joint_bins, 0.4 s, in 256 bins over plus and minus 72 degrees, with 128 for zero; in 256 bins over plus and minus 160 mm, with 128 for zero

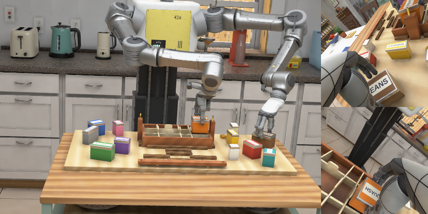R joints 76 12 -67 66 109 -100 -105, 570 64 120, 0 0 -100, -99 12 0, 53, tips 13 16 134, 26 85 135, 7 85 135, -11 47 60. L joints 74 73 -107 106 74 -14 12, 630 321 76, 0 1 -100, -69 73 0, 68, tips 12 -9 134, 26 -92 135, 7 -93 135, -11 -43 71. Torso joints 829. Base. Camera 2474 -485 715, -94 19 -27, 18 98 5

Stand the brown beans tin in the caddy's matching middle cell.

124 124 126 122 124 130 123 93 127 124 129 128 130 129 128 131 129 128 128 128 127 128 128 127 127 128 129 97 129 125 128 128 140 128 128 139 128 128 128 128 128 128 128 128
